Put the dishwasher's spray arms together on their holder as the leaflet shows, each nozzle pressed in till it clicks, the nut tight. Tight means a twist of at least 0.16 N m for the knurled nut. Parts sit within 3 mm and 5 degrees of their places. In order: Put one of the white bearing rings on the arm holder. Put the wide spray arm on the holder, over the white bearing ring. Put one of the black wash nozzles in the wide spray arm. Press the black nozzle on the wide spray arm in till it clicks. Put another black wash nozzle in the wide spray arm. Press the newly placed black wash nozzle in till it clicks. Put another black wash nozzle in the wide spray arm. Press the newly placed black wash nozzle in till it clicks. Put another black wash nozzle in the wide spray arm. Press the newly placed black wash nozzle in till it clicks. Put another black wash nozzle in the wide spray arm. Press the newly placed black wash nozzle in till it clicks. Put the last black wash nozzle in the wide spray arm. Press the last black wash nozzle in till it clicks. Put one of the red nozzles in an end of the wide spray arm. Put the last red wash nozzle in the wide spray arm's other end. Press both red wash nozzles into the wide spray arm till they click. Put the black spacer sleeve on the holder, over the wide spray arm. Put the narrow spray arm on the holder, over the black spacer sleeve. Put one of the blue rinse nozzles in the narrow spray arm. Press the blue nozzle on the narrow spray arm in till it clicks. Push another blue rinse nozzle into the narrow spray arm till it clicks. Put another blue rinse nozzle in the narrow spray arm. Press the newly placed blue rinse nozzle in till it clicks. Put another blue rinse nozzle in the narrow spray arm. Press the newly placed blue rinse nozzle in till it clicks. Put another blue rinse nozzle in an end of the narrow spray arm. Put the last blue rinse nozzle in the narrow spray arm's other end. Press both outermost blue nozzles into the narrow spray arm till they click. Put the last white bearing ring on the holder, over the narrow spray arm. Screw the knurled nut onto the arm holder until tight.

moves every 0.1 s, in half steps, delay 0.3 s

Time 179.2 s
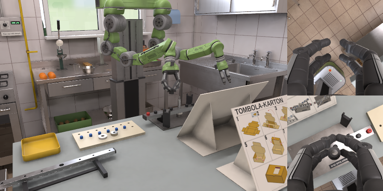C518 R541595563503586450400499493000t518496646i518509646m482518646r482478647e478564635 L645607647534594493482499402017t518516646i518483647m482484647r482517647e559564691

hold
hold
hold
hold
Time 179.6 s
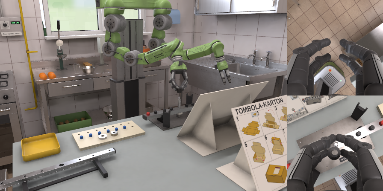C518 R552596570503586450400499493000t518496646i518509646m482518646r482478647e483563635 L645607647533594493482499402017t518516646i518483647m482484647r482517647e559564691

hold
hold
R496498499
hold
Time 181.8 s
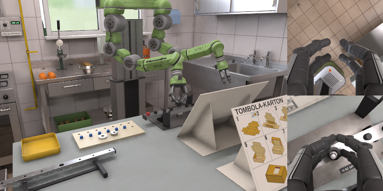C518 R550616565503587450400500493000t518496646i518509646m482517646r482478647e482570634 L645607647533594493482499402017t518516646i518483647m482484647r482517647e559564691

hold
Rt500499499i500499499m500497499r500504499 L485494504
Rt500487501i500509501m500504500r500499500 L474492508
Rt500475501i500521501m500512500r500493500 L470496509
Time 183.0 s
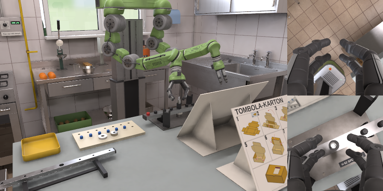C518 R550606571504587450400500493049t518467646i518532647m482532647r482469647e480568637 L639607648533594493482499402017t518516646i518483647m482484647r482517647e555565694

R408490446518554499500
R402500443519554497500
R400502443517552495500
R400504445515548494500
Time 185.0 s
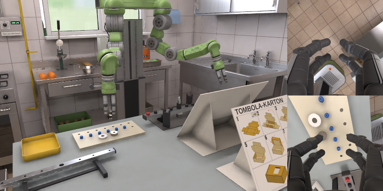C518 R452610519499600501485499599047t518468646i518531646m482532647r482469647e454557595 L639607648534594493482499402017t518516646i518483647m482484647r482517647e555565694

R457514479
R479506490
hold
hold
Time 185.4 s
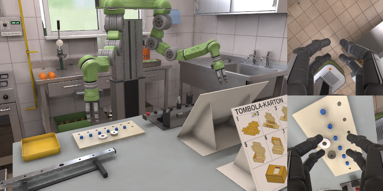C518 R439615512501600501490499599047t518468646i518531646m482532647r482469647e448554588 L639607648534594493482499402017t518516646i518483647m482484647r482517647e555565694

hold
hold
hold
R502498502
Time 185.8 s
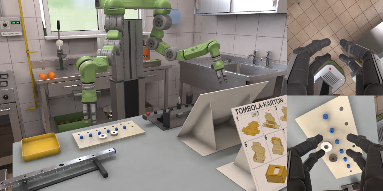C518 R437615511500600500489500599047t518468646i518531646m482532647r482469647e447554587 L639607648534594493482499402017t518516646i518483647m482484647r482517647e555565694

R504498503
hold
hold
hold
B500498501
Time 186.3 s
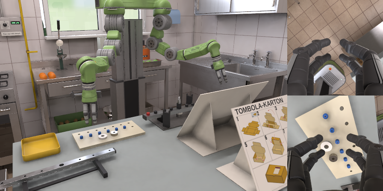C518 R437615511500600500489500599047t518468646i518531646m482532647r482469647e447554587 L639607648534594493482500402017t518516646i518483647m482484647r482517647e555565694

B499494503
B497487507
L496498501 B495479511
R494500501 B494472515
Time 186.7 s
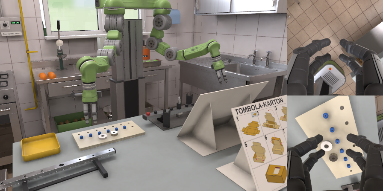C518 R438615510500600500489500599047t518468646i518531646m482532647r482469647e446554587 L639607649533594493482499402017t518516646i518483647m482484647r482517647e554565693

B494466518
B493460521
B491454524
B490450527
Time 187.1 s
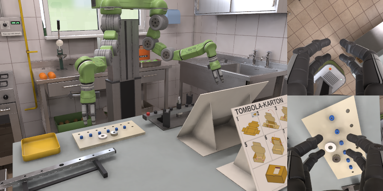C518 R435615504500600500485500599047t518468646i518531646m482532647r482469647e441554581 L630607651534594495486499401017t518516646i518483647m482484647r482517647e543565692

B490446529
B490442531
B489439532
B488438533
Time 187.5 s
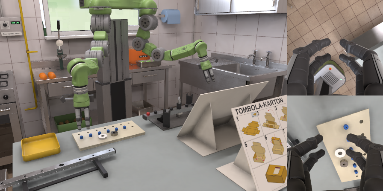C518 R431615494500600500478500598047t518468646i518531646m482532647r482469647e433554572 L616607653534594497493499400017t518516646i518483647m482484647r482517647e529565689

B488437534
B488436534
B489436534
B489438533
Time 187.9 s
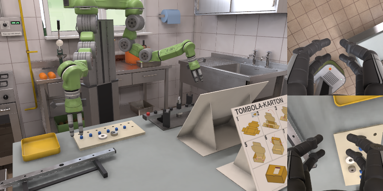C518 R426615476500600500468500595047t518468646i518531646m482532647r482469647e418554553 L592607655534594501504499400017t518516646i518483647m482484647r482517647e500565680

B489441532
B489444530
B490447528
B491452526
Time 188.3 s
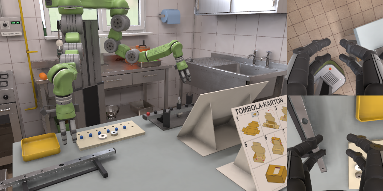C518 R423615462500600500460500592047t518468646i518531646m482532647r482469647e411554540 L574607654534594504512500401017t518516646i518483647m482484647r482517647e483565673

B492457523
B493463520
B494469516
B495475513
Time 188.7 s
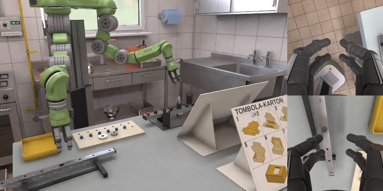C518 R422615448500600500452500588047t518468646i518531646m482532647r482469647e403554525 L556607652534594507521500402017t518516646i518483647m482484647r482517647e463565663

B496482509
B498490506
hold
hold
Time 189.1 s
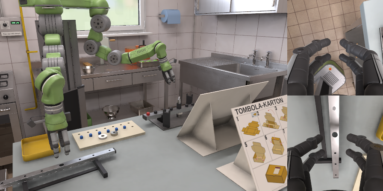C518 R422616440500600500448500586047t518468646i518531646m482532647r482469647e399554515 L547607650533594508525500403017t518516646i518483647m482484647r482517647e452565657

hold
hold
hold
hold
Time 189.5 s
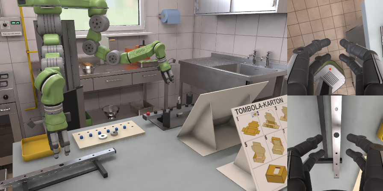C518 R423615440500600500448500585047t518468646i518531646m482532647r482469647e398554513 L546607651533594508526499403017t518516646i518483647m482484647r482517647e450565655

hold
hold
hold
R500514507500502500500
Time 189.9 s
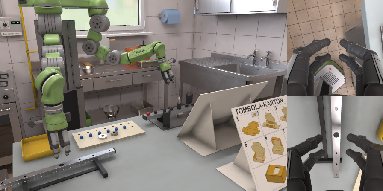C518 R422615440500600500448500585047t518468646i518531646m482532647r482469647e398554513 L545607650533594508526500403017t518516646i518483647m482484647r482517647e450565655

R499536512
R498556510498502499500
R497562505
R498556503
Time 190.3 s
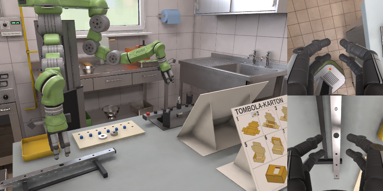C518 R422618440500600501449499586047t518468646i518531646m482532647r482469647e398554513 L546607650533594508526499403017t518516646i518483647m482484647r482517647e450565655

R499542502
R499522504
R499506504
hold
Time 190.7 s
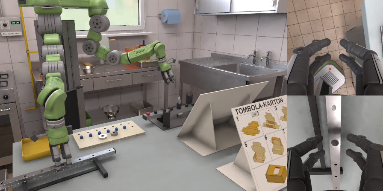C518 R422631441500600500449500586047t518468646i518531646m482532647r482469647e398559514 L546607650533594508526500403017t518516646i518483647m482484647r482517647e450565655

hold
hold
hold
R499500502
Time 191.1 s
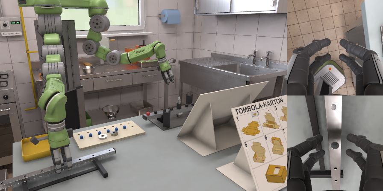C518 R422632441500600500449500586047t518468646i518531646m482532647r482469647e398560514 L546607650533594508526500403017t518516646i518483647m482484647r482517647e450565655

R498502503
hold
hold
hold
Rt500501500i500499500m500498500r500502500
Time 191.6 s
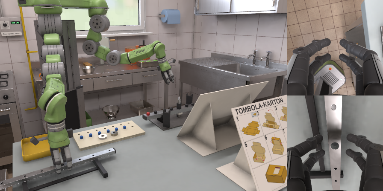C518 R422633441500600500449500586047t518468646i518531646m482532647r482469647e398560514 L546607650533594508526500403017t518516646i518483647m482484647r482517647e450565655

Rt500505500i500495500m500495500r500505500
Rr500506500
Rt500505500i500495500m500495500r500506500
Rt500505500i500495500m500495500r500506500
Rt500504500i500495500m500495500r500506500
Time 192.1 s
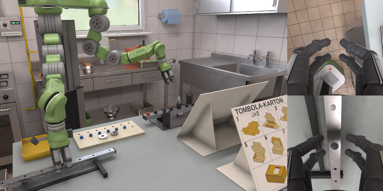C518 R422633441500600500449500586040t518472646i518528646m482528647r482473647e398560514 L546607650533594508526500403017t518516646i518483647m482484647r482517647e450565655

Rt500504500i500495500m500495500r500506500
Rt500504500i500495500m500495500r500506500
Rt500504500i500495500m500495500r500501499
Rt500505500i500495500m500495500r500500499
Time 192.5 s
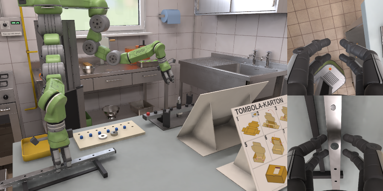C518 R422633441500600500449500586029t518478646i518522646m482522647r482479647e398560514 L546607650533594508526500403017t518516646i518483647m482484647r482517647e450565655

Rt500501500i500499500m500499500r500503499
Rt500510496i500485494m500485494r500519493
Rt500521491i500471486m500471486r500533485
R499494502t500528486i500462478m500462478r500540477
R499476502r500539478
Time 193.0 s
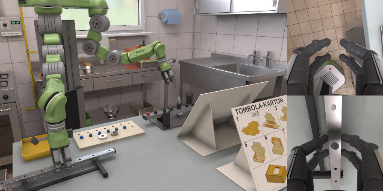C518 R422632441500600500449500586023t518480647i518519647m482519647r482480647e398560514 L546607650533594508526500403017t518516646i518483647m482484647r482517647e450565655

R500454503
R501436508t500525487
R507424517500496500500
R524422539502486501500
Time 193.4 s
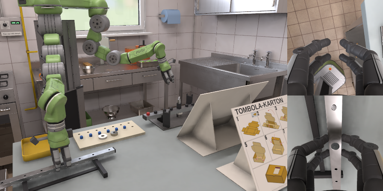C518 R422631441500600500449500586019t518482646i518518646m482518646r482483646e398560515 L546607650533594508526500403017t518516646i518483647m482484647r482517647e450565655

R541428560502480501500
R551438577502476501500
R557448586502476501500
R559458590502476501500
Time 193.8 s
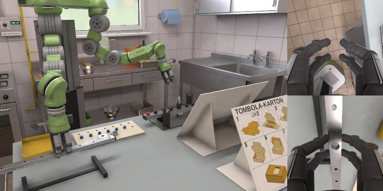C518 R424617445500600499445501584019t518483646i518518646m482518646r482483646e398558518 L546607650533594508526500403017t518516646i518483647m482484647r482517647e450565655

R559462590503476500500
R559468590503476500500
R559472590502478501500
R560474593502478501500
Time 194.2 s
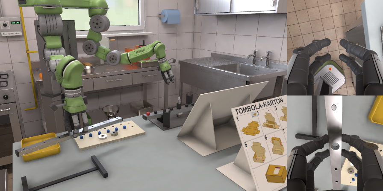C518 R436606461500600499432501573019t518483646i518518646m482518646r482483646e401558530 L546607650533594508526500403017t518516646i518483647m482484647r482517647e450565655

R561476594503478500500
R561478594503480500500
R561480594503480500500
R560482593502480501500
